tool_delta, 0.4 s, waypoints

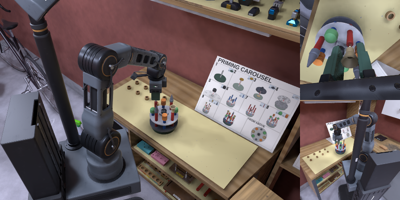R 14 750 935, -1 100 0, 3 0 100, 25. Base. Camera 922, -1 64 77, 100 2 0

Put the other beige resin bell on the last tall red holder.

R499500511500500500488
